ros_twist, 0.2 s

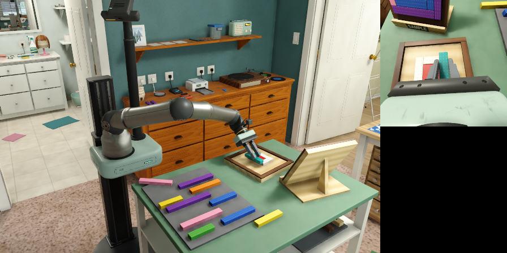R 441 547 68, 73 8 -68, 12 -99 1, 23. Base. Camera 1395 -387 783, -79 47 -40, 52 86 -2

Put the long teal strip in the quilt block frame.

twist: {linear: {x: -0.002, y: -0.007, z: -0.014}, angular: {x: 0.00, y: 0.00, z: 0.00}}
gripper: {position: 0.012}
cmd_vel: {linear: {x: 0.000, y: 0.000}, angular: {z: 0.00}}
